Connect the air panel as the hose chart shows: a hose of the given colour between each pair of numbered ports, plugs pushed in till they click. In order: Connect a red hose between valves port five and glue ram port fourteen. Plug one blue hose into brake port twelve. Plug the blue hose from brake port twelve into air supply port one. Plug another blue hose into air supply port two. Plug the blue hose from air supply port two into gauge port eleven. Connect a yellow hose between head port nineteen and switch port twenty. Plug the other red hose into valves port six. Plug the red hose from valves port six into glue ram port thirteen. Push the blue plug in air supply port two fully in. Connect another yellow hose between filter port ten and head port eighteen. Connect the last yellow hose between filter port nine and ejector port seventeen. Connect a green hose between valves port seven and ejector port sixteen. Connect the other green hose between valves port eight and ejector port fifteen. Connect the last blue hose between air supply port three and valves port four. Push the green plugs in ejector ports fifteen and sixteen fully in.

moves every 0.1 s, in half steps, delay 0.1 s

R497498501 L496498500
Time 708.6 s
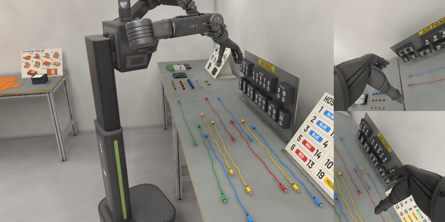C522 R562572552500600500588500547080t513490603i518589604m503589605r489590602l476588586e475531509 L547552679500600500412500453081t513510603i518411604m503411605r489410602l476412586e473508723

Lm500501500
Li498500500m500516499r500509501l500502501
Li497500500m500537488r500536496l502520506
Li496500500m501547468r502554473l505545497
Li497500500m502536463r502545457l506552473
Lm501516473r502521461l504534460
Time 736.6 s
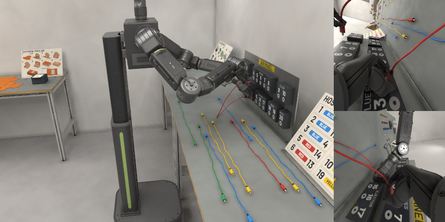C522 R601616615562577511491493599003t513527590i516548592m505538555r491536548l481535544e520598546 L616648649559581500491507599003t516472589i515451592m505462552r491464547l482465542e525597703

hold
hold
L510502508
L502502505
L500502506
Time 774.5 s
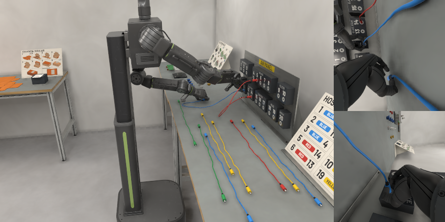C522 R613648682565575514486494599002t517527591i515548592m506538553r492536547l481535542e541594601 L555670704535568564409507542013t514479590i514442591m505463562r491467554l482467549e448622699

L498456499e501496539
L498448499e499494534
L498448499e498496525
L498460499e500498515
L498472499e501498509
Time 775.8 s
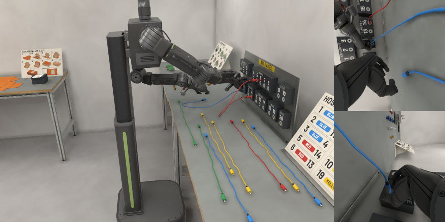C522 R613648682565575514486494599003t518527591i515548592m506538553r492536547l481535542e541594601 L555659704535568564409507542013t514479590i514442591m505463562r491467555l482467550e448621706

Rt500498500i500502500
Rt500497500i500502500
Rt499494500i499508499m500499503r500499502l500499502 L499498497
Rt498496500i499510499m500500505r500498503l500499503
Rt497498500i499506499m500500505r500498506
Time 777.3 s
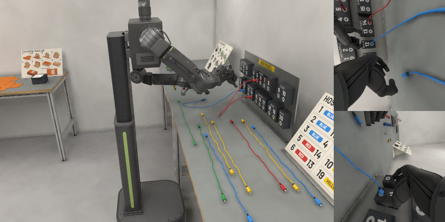C522 R599637675565575511490494599013t514521591i514557592m506537562r492534555l482533549e538600585 L556659704535568564409507542013t514479590i514442591m505463562r491467555l482467550e448621706

R410462403499522497500
R415478392499526497500
R416490384499526497500
R417494380499528497500
R418496378498528499500
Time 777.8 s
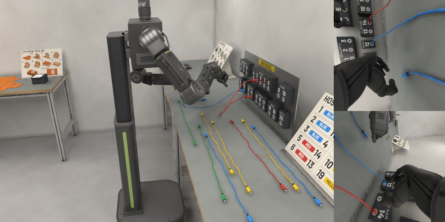C522 R582630655568574501505494600013t514521591i514557592m506537562r492534555l483533550e525608566 L556659704535568564410507542013t514479590i514442591m505463562r491467555l482467550e448621706

R423498378498528499500
R431498377498530499500
R448498373497534497500
R471496369497538497500
R491496364497540497500
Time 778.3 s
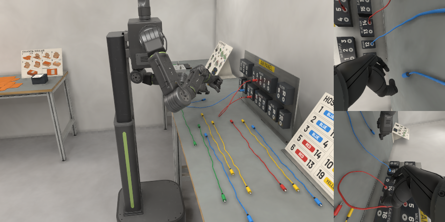C522 R569630630567573487525494597013t514521591i514557592m506537562r492534555l483533550e507609548 L555659704535568564410507542013t514479590i514442591m505463562r491467555l482467550e448621706

R503498361497542497500
R510498359497544497500
R513498358495544496500
R513496358497544497500
R513496358497544497500
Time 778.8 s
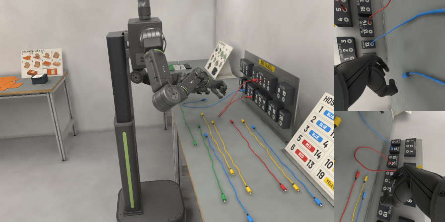C522 R570629602562571468551494586013t514521591i514557592m506537562r492534555l483533550e495602533 L556659704535568564410507542013t514479590i514442591m505463562r491467555l482467550e448621706

R513494356497546497500
R513496356497546497500
R514496359495544496500
R513496363494544498500
R511496366496542498500e483442467
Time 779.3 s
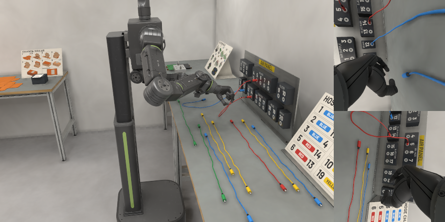C522 R573628573551570450574494567013t514521591i514557592m506537563r492534555l483533550e487590523 L556659704535568564410507542013t514479590i514442591m505463562r491467555l482467550e448621706

R511496373497540497500e488444471
R508496386497536497500
R506496412497528497500
R503496439498520499500
R502498464498512499500
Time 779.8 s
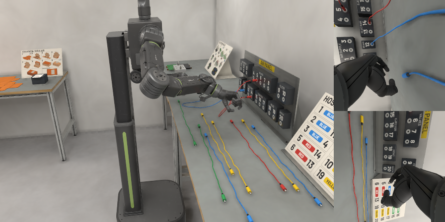C522 R575627551539568438587493548013t514521591i514557592m506537563r492534555l483533550e484580517 L556659704535568564409507542013t514479590i514442591m505463562r491467555l482467550e448621706

R499500480
R499500491498504499500
hold
R498498499
R497498501
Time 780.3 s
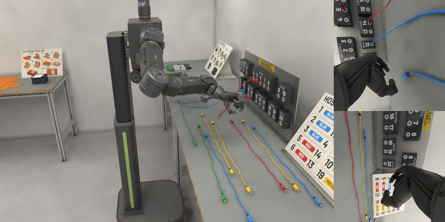C522 R575628547537568436589493544013t514521591i514557592m506537562r492534555l483533550e484578517 L556659704535568564409507542013t514479590i514442591m505463562r491467555l482467550e448621706

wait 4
R498498506
R500498506
hold
hold
hold
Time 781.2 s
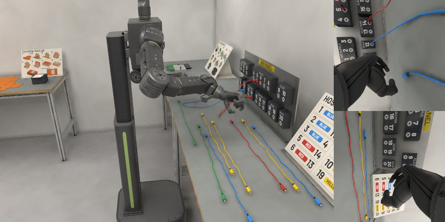C522 R575627547537568436590493544013t514521591i514557592m506537562r492534555l483533550e484579517 L556659704535568564409507542013t514479590i514442591m505463562r491467555l482467550e448621706

L497504503501512498500
L496510505501524498500
L498516506500536500500
L497520507500544500500
L497520507500548500500
L497522507500550500500
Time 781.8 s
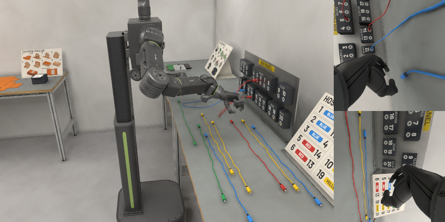C522 R575627547537568436589493544013t514521591i514557592m506537562r492534555l483533550e484579517 L556661704545568558417507556013t514479590i514442591m505463562r491467555l482467550e448619715

L497522507497548501500
L497524507497544501500
L497530507497532501500
L498536506
L498534504500510500500
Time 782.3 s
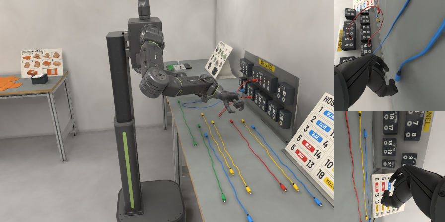C522 R575627547537568436589493544013t514521591i514557592m506537562r492534555l483533550e484579517 L556665704560568542438507578013t514479590i514442591m505463562r491467555l482467550e452611734

L497526501500504500500
L497516501
hold
hold
hold
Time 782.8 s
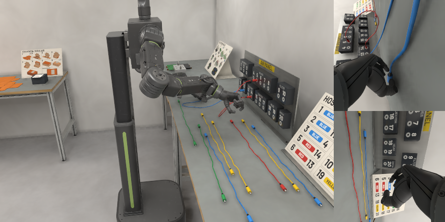C522 R575627547537568436589493544013t514521591i514557592m506537562r492534555l483533550e484579517 L556670705562568539441507581013t514479590i514442591m505463562r491467555l482467550e453611734

Lt501498500i500503500
Lt501496500i501505500
hold
Li501505500
Lt501498500i500505500
Li500505500
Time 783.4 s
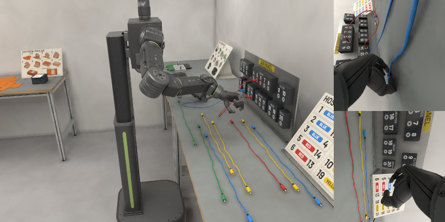C522 R575627547537568436589493544013t514521591i514557592m506537562r492534555l483533550e484579517 L556671705562568539441507581007t514475590i515447591m505463562r491467555l482467550e454611734

Lt501498500i500505500
Lt501497501
Lt501499500i501502499
Lt501495498i501505497m500500498r500499498l501500498
Lt502493496i502507495m500500497r500500497
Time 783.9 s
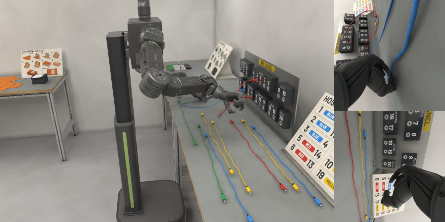C522 R575627547537568436589493544013t514521591i514557592m506537562r492534555l483533550e484579517 L556670705562568539441507581004t514474590i515452592m506463562r491467555l482467550e453611734

hold
Lt501492497i501509496m500500497r500500498l501500498
Lr500500498
Lm500500497r500500498l500500498
L497494501i502508496r500500498l500500498
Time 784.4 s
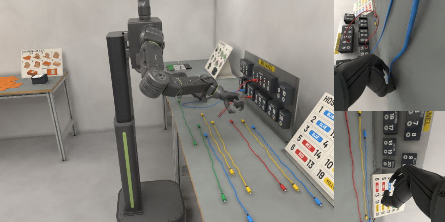C522 R575627547537568436589493544013t514521591i514557592m506537562r492534555l483533550e484579517 L556671705562568539441507581003t514473590i515452592m506463558r492467551l483467547e454611734

L496486500i502509495m500500497r500500498
L494468498t501493497i501507496r500499498l500499498
L491450494t501495498i500505497m500500498
L488424493t501496499i500504498
L487404490r500499499l500499500
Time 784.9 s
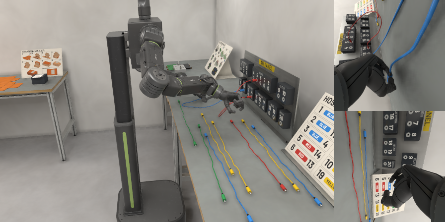C522 R575627547537568436589493544013t514521591i514557592m506537563r492534555l483533550e484579517 L555666704561568539441507581003t514474590i515452592m506463554r492466549l482466544e453610736

L485396489
L486404492t501495498i501505497r500499499
L490432494t501494497i501506496r500499499l500500499
Lt501493497m500499499
L496484498i501506497
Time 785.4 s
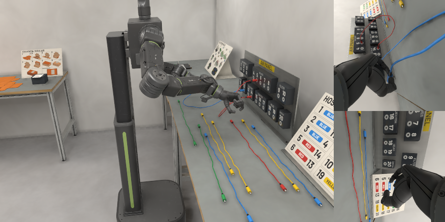C522 R575627547537568436589493544013t514521591i514557592m506537562r492534555l483533550e484579517 L553648702562568539441507581003t515474590i515452592m506463554r492465547l482465543e452603743

Lt500496498i501504498
Lm500500501r500500501
Ll501500501
Lt500496499
hold
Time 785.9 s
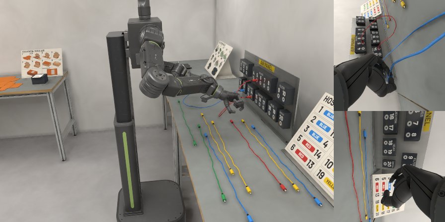C522 R575627547537568436589493544013t514521591i514557592m506537562r492534555l483533550e484579517 L553647702562568539441507581004t514474590i516452592m506462554r492464548l482465543e452602744

L497500501
L498500504
hold
hold
hold
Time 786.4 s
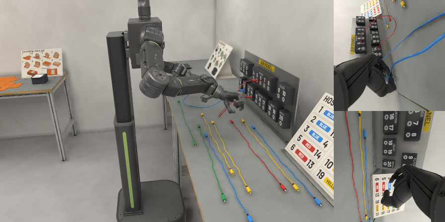C522 R575627547537568436589493544013t514521591i514557592m506537562r492534555l483533550e484579517 L553647703562568539441507581004t514474590i516452592m506462554r492464548l482465544e452602744

hold
L507484503499506502500
L522464509498514504500
L544434514498526506500
L563410521496538509500
L576392527495544511500m500501501
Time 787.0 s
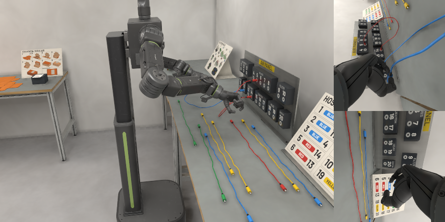C522 R575627547537568436589493544013t514521591i514557592m506537562r492534555l483533550e484579517 L557641703564570533448506585004t514474590i516452592m506462554r492464548l482465544e457597750

L580382533495546513500t501495498i501505498
L581380535495544511500t501494497i501506497m500500499
L583384534495542511500t501492496i501507496r499499499l500500499
L593408516494536509500
L605438491493532506500t501491497i501508496
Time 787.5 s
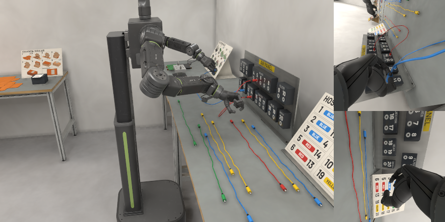C522 R576627548537568436590493544013t514521591i514557592m506537562r492534555l483533550e484579517 L573620709564576513475504597003t514473590i516453592m506462553r491464548l482465543e479571765

L616474465494524504500r500500499
L620500450497518503500
L613514451497512501500
L597518458500508500500
L570514470
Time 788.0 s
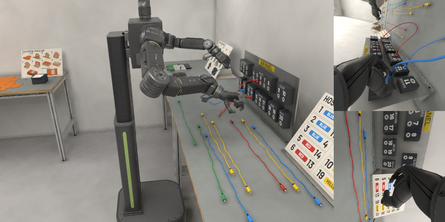C522 R576627548537568436590493544013t514521591i514557592m506537562r492534555l483533550e484579517 L594616703563578502489507599003t514473590i515452592m506462553r491464547l482465543e499578757

L546510482
L525506491
L515502495
Lt501495497i501506496m500500499
L503500499t501497498i501504498
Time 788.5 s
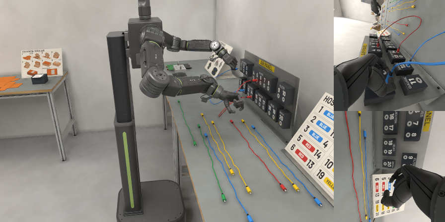C522 R575627547537568436589493544013t514521591i514557592m506537562r492534555l483533550e484579517 L605619699563578500491507599003t514473590i515452592m506462553r491464547l482465543e509582750

Lm500500501r500500501
Ll500500501
hold
hold
L506498502499500508500
L513498505499500513500
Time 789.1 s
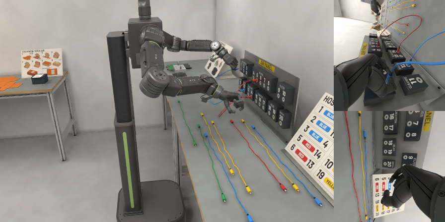C522 R575627547537568436589493544013t514521591i514557592m506537563r492534555l483533550e484579517 L605619699563578501491507599004t514474590i516453592m506462554r491464548l482465544e509582750

L516496504499500513500
L514498503499500508500
L510498502
L506498500
L504498502
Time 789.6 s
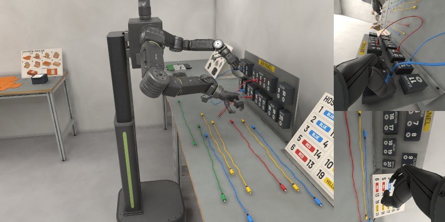C522 R576628547537568436590493544013t514521591i514557592m506537562r492534555l483533550e484579517 L608619699558582500491507599004t514474590i516453592m506462554r491464548l482465544e513581747

hold
hold
hold
hold
hold
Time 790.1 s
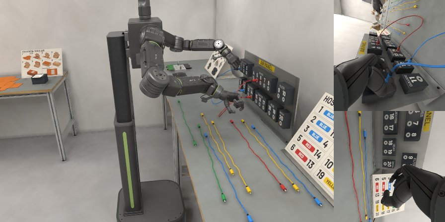C522 R575627547537568436589493544013t514521591i514557592m506537562r492534555l483533550e484579517 L609619699558582500491507599004t514474590i516452592m506462554r491464548l482465544e513582747

Lt501493498i501506497m500500501r500501501
Lt501490496i502509495
Li502509494m500500499r500500499
Lt501489496i501511494l500500499
Lt501489495
hold
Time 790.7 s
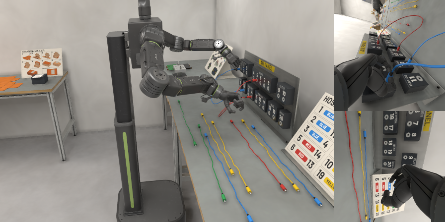C522 R576627548537568436589493544013t514521591i514557592m506537562r492534555l483533550e484579517 L609619700558582500490507599002t515473590i519453592m506462554r491464548l482465544e513582747

L500496500
L503498503
L505498504
L507498505t502487494i501512492
L507498503t503485492i502514490
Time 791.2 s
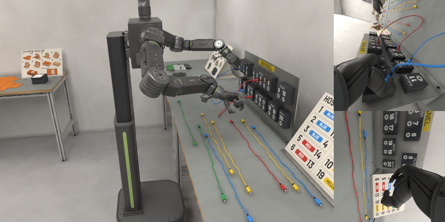C522 R575627547537568436589493544013t514521591i514557592m506537562r492534555l483533550e484579517 L609619700558582500491507599002t514473590i517453592m506462553r491464547l481465543e514582747

L509498504t503483491i502516489
L511498505t503481490i503518487
L512498507t503480488i504520485
R499500502 L514498508t503479487i504520484
L514498508
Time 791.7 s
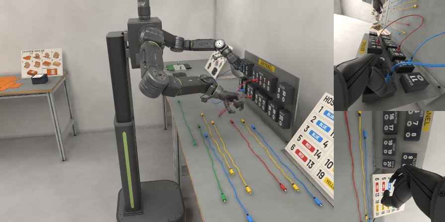C522 R575627547537568436589493544013t514521591i514557592m506537562r492534555l483533550e484579517 L610619700558582500491507599002t515472590i516452592m506462553r491464547l481465543e515582745

L515498506t503479488
hold
hold
L502500505
L495500502
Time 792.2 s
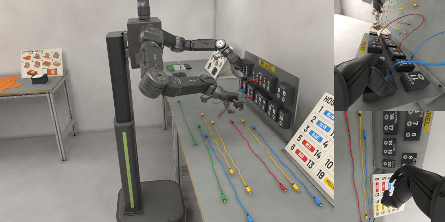C522 R575627547537568436589493544013t514521591i514557592m506537562r492534555l483533550e484579517 L611618700558581500491507599002t515472590i516452592m506462553r492464547l482465542e516582745

L493500501
hold
hold
Lt502482489i504519485m500500499r500499499l500499500
Lt502486493i503516489
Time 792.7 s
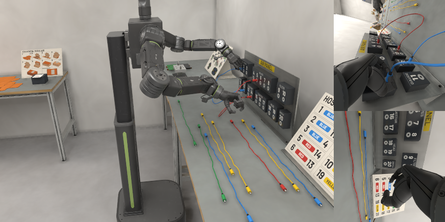C522 R576628547537568436590493544013t514521591i514557592m506537562r492534555l483533550e484579517 L611619700558581500491507599002t515472590i516452593m506462553r492464547l482465543e515582746

L496498500t502485492i503517488
Lt503482489i504519485
L497500501t503482490i504519486
L497502501t503482489i504519485
L499502502t503482490
